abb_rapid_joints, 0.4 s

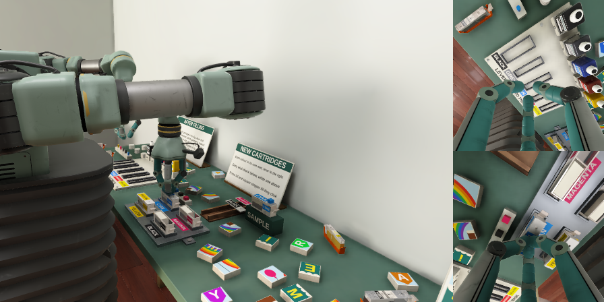R joints 95 12 -100 111 -118 95 70, 397 15 54, 1 0 -100, -100 0 -1, 0, tips 0 -4 146, 4 4 146, -6 4 146. L joints 101 73 -93 117 -123 117 5, 394 383 129, 0 0 -100, 100 -2 0, 17, tips 0 16 147, 14 -8 147, -14 -9 146. Torso joints 267. Base. Camera 42 -746 390, 56 79 -26, 82 -56 5
T_ROB_R: MoveAbsJ [95.2,11.7,-100.3,110.6,-117.8,95.1,69.9], vmax, fine, tool0;
T_ROB_R: g_MoveTo 0.0;
T_ROB_R: Set_thumb [0.0,-4.3,145.9];
T_ROB_R: Set_index [4.2,4.4,145.9];
T_ROB_R: Set_middle [-5.9,3.7,145.9];
T_ROB_L: MoveAbsJ [100.9,72.5,-92.6,117.2,-122.9,117.2,4.7], vmax, fine, tool0;
T_ROB_L: g_MoveTo 16.9;
T_ROB_L: Set_thumb [0.0,16.5,146.7];
T_ROB_L: Set_index [14.5,-8.3,146.7];
T_ROB_L: Set_middle [-13.9,-8.5,146.4];
Set_torso [267.0];
Set_base [0.0,0.0,0.0];

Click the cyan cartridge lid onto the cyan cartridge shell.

T_ROB_R: MoveAbsJ [97.5,11.8,-100.8,108.1,-114.2,97.1,63.6], vmax, fine, tool0;
T_ROB_R: g_MoveTo 27.5;
T_ROB_R: Set_thumb [0.0,16.9,132.2];
T_ROB_R: Set_index [-22.6,-12.7,124.2];
T_ROB_R: Set_middle [19.8,-11.7,125.1];
T_ROB_L: MoveAbsJ [101.2,72.7,-92.5,117.7,-123.0,117.4,4.9], vmax, fine, tool0;
T_ROB_L: g_MoveTo 17.1;
T_ROB_L: Set_thumb [0.0,16.2,146.6];
T_ROB_L: Set_index [14.2,-8.6,146.4];
T_ROB_L: Set_middle [-13.8,-8.6,146.4];
